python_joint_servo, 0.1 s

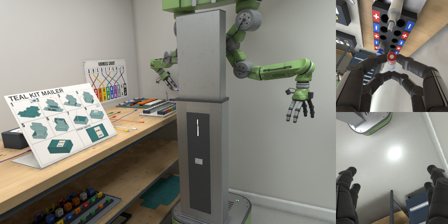R joints 98 -44 65 77 138 121 68, 40 -478 37, 0 0 -100, 89 -46 0, 126, tips 18 -74 147, 18 74 147, -18 74 147, -18 -74 147. L joints 60 8 68 12 98 -161 -138, 359 473 130, 10 -62 -78, 92 35 -16, 11, tips 19 13 145, 18 -14 145, -18 -5 145, -18 4 145. Torso joints 819. Base. Camera -1335 -569 370, 82 54 -22, 54 -84 -5
right.servo_j([1.714, -0.770, 1.140, 1.341, 2.411, 2.121, 1.181])
right.gripper.move(0.126)
right.move_thumb(0.018, -0.074, 0.147)
right.move_index(0.018, 0.074, 0.147)
right.move_middle(-0.018, 0.074, 0.147)
right.move_ring(-0.018, -0.074, 0.147)
left.servo_j([1.041, 0.142, 1.178, 0.216, 1.719, -2.811, -2.410])
left.gripper.move(0.011)
left.move_thumb(0.019, 0.013, 0.145)
left.move_index(0.018, -0.014, 0.145)
left.move_middle(-0.018, -0.005, 0.145)
left.move_ring(-0.018, 0.004, 0.145)
torso.move(0.819)
base.move(0.000, 0.000, 0.000)

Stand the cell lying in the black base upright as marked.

left.servo_j([1.006, 0.084, 1.251, 0.228, 1.619, -2.739, -2.245])
left.gripper.move(0.000)
left.move_thumb(0.019, -0.015, 0.128)
left.move_index(0.018, 0.026, 0.118)
left.move_middle(-0.018, 0.033, 0.115)
left.move_ring(-0.018, -0.033, 0.115)
base.move(0.000, 0.000, 0.001)
